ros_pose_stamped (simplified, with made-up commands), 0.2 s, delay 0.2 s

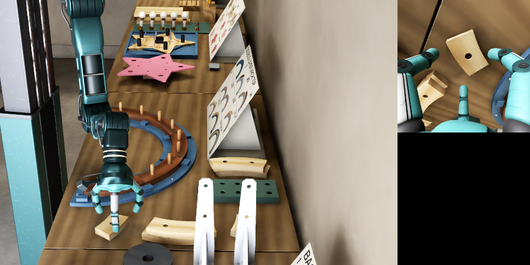R 252 -348 899, 0 0 -100, -20 98 0, 93, tips 0 -55 153, 47 27 153, -48 28 152. Base. Camera 635 -1575 1788, -12 88 -45, 99 15 2
pose: {position: {x: 0.2525, y: -0.3478, z: 0.8994}, orientation: {x: 0.103, y: -0.995, z: -0.001, w: 0.001}}
gripper: {position: 0.0935}
thumb: {thumb_x: 0.0000, thumb_y: -0.0551, thumb_z: 0.1529}
index: {index_x: 0.0475, index_y: 0.0274, index_z: 0.1527}
middle: {middle_x: -0.0477, middle_y: 0.0276, middle_z: 0.1525}
base: {forward: 0.0000, left: 0.0000, turn_left: 0.000}

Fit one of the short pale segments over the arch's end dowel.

pose: {position: {x: 0.2470, y: -0.3516, z: 0.8764}, orientation: {x: 0.103, y: -0.995, z: 0.002, w: -0.002}}
gripper: {position: 0.0702}
thumb: {thumb_x: 0.0000, thumb_y: -0.0420, thumb_z: 0.1529}
index: {index_x: 0.0366, index_y: 0.0209, index_z: 0.1527}
middle: {middle_x: -0.0369, middle_y: 0.0211, middle_z: 0.1525}
base: {forward: -0.0001, left: 0.0000, turn_left: 0.000}
